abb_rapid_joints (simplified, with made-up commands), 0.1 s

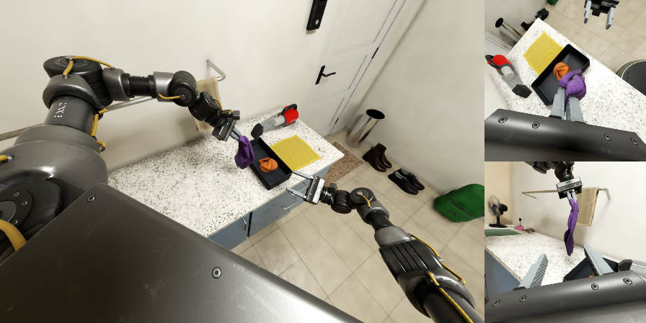R joints 42 14 -48 43 -63 49 157, 539 -10 442, 0 100 9, 93 -3 38, 70. L joints 94 55 -105 110 -42 -3 -134, 565 253 566, 36 -46 -81, -91 1 -41, 5. Torso joints 942. Base. Head 25 52. Camera 118 32 1044, 56 26 -79, 42 -91 0
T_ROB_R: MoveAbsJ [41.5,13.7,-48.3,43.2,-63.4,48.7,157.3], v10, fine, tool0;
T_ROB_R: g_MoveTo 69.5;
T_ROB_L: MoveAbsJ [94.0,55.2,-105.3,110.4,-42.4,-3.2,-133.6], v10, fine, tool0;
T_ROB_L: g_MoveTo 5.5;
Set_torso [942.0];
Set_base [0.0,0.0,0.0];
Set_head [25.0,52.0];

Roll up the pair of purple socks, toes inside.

T_ROB_R: MoveAbsJ [41.5,13.7,-48.3,43.3,-63.3,48.6,157.3], v10, fine, tool0;
T_ROB_L: MoveAbsJ [92.2,55.6,-106.2,108.6,-41.2,-4.4,-136.6], v150, fine, tool0;
T_ROB_L: g_MoveTo 3.4;
Set_head [24.9,52.0];
